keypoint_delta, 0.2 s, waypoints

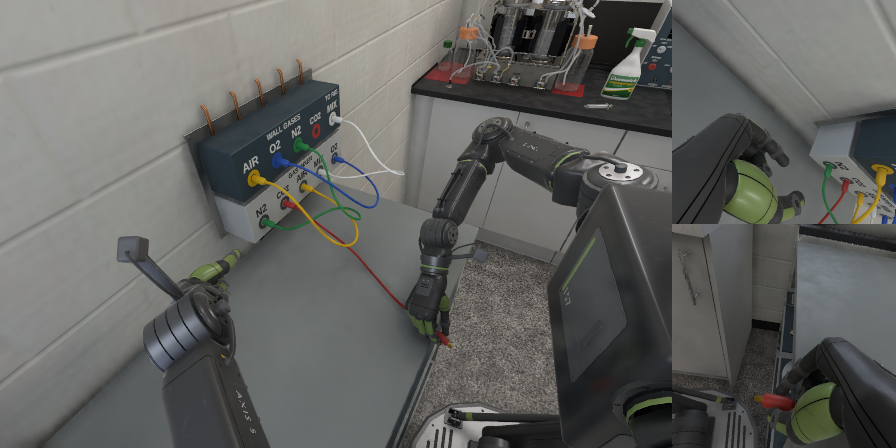R 202 690 403, 32 89 -32, -70 0 -71, 4, tips 15 33 125, 16 61 126, 7 44 74, -10 40 66, -22 39 59. L -196 409 379, 28 27 92, 80 -60 -7, 17, tips 15 -24 124, 15 -69 125, 7 -43 74, -10 -40 66, -21 -39 59. Base. Camera 694, -3 66 75, 100 4 0

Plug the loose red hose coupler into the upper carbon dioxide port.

R500500500497500497503500503t502519493i503480492m500500497r500500497l501501498 L499500500t500500500i499500500m500500500r500500499l500500500 B500500500
